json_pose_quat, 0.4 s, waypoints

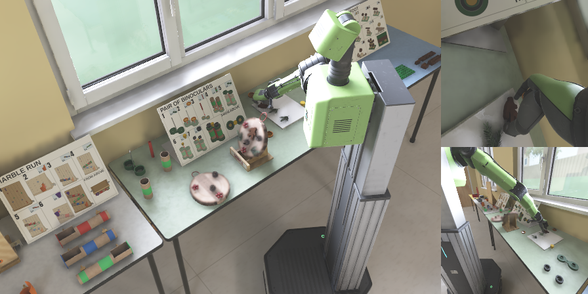R 180 -712 28, -25 -38 -89, 84 -55 0, 37, tips 15 11 124, 15 82 125, 7 44 74, -10 40 66. Base. Camera 433 1062 1480, 0 -71 -70, -100 6 -6
{"arm": {"position": [0.180, -0.712, 0.028], "rotation": [0.113, 0.855, 0.462, -0.205], "gripper": 0.037, "thumb": [0.015, 0.011, 0.124], "index": [0.015, 0.082, 0.125], "middle": [0.007, 0.044, 0.074], "ring": [-0.010, 0.040, 0.066]}, "base": [0.000, 0.000, 0.000]}

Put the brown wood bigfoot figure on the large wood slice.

{"arm": {"position": [0.179, -0.713, 0.026], "rotation": [0.115, 0.854, 0.464, -0.205]}, "base": [0.000, 0.000, -0.001]}
